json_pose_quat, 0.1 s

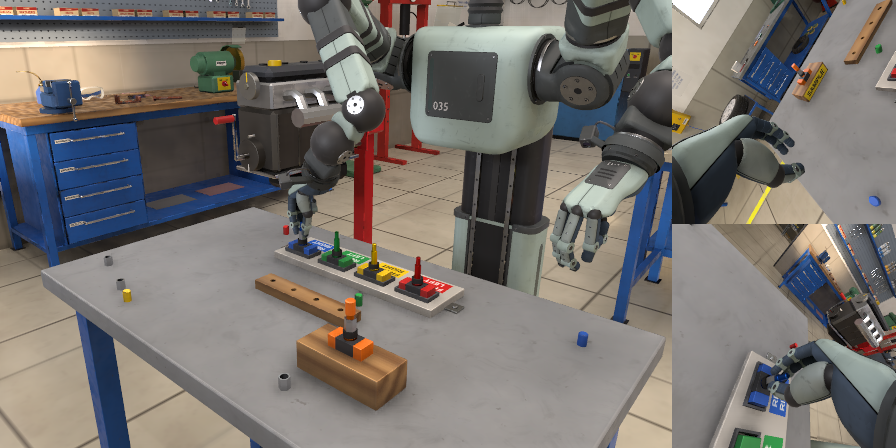R 411 -143 61, 1 0 -100, -35 -94 0, 5, tips 12 30 104, 21 48 105, 4 48 105, -8 36 47. L 433 349 152, -1 0 -100, -96 26 1, 22, tips 12 -22 105, 20 -56 105, 5 -56 105, -9 -34 55. Base. Camera 1074 538 411, -70 -63 -34, -67 74 0
{"right": {"position": [0.411, -0.143, 0.061], "rotation": [0.001, -0.984, 0.180, -0.004], "gripper": 0.005, "thumb": [0.012, 0.030, 0.104], "index": [0.021, 0.048, 0.105], "middle": [0.004, 0.048, 0.105], "ring": [-0.008, 0.036, 0.047]}, "left": {"position": [0.433, 0.349, 0.152], "rotation": [0.004, 0.607, -0.794, -0.001], "gripper": 0.022, "thumb": [0.012, -0.022, 0.105], "index": [0.020, -0.056, 0.105], "middle": [0.005, -0.056, 0.105], "ring": [-0.009, -0.034, 0.055]}, "base": [0.000, 0.000, 0.000]}

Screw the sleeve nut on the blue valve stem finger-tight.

{"right": {"position": [0.411, -0.142, 0.060], "rotation": [0.002, -0.984, 0.178, -0.001], "gripper": 0.007, "thumb": [0.012, 0.029, 0.104], "index": [0.021, 0.050, 0.105], "middle": [0.004, 0.050, 0.105], "ring": [-0.008, 0.035, 0.048]}, "left": {"rotation": [0.003, 0.607, -0.794, -0.001], "gripper": 0.021, "thumb": [0.013, -0.022, 0.105], "middle": [0.005, -0.055, 0.105]}}
